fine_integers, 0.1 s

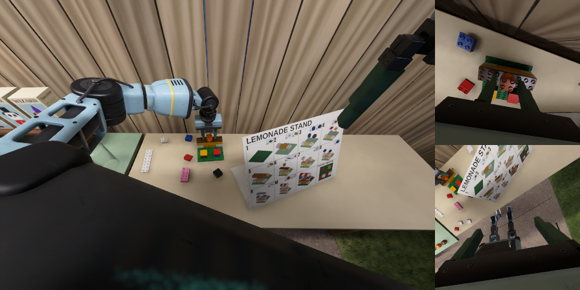R 336 -143 1253, 0 0 -100, 0 -100 0, 110. L 566 221 852, 1 1 -100, 43 -90 0, 43. Base. Head 20 52. Camera 145 25 1376, 58 21 -79, 34 -94 0
33595,-14252,125251,-31414,11,11,11000,56613,22122,85154,-30618,-6868,-186,4335,0,0,0,3507,9065

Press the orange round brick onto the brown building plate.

33719,-14202,125227,-31417,11,26,11000,56630,22342,85754,-30692,-6742,358,5035,12,11,-2,3504,9061
